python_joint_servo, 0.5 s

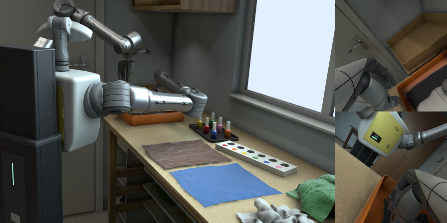R joints 72 39 -56 90 136 -91 -78, 513 -31 17, -28 19 -94, -78 52 34, 0, tips 22 47 87, 19 52 135, 6 47 80, -11 43 71. L joints 133 41 -103 116 109 -88 143, 549 42 197, -4 -6 -100, -58 -81 7, 26, tips 15 -30 134, 25 -71 135, 7 -72 135, -11 -72 132. Torso joints 530. Base. Camera -921 -1003 517, 85 47 -25, 49 -87 5
right.servo_j([1.249, 0.682, -0.979, 1.575, 2.382, -1.590, -1.363])
right.gripper.move(0.000)
right.move_thumb(0.022, 0.047, 0.087)
right.move_index(0.019, 0.052, 0.135)
right.move_middle(0.006, 0.047, 0.080)
right.move_ring(-0.011, 0.043, 0.071)
left.servo_j([2.327, 0.717, -1.800, 2.025, 1.894, -1.536, 2.498])
left.gripper.move(0.026)
left.move_thumb(0.015, -0.030, 0.134)
left.move_index(0.025, -0.071, 0.135)
left.move_middle(0.007, -0.072, 0.135)
left.move_ring(-0.011, -0.072, 0.132)
torso.move(0.530)
base.move(0.000, 0.000, 0.000)

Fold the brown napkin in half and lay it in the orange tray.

right.servo_j([1.301, 0.719, -0.960, 1.606, 2.404, -1.569, -1.291])
right.move_thumb(0.023, 0.047, 0.087)
right.move_index(0.018, 0.052, 0.134)
right.move_ring(-0.011, 0.044, 0.071)
left.servo_j([2.329, 0.717, -1.799, 2.025, 1.896, -1.537, 2.496])
left.move_thumb(0.015, -0.029, 0.134)
left.move_middle(0.007, -0.071, 0.135)
torso.move(0.529)
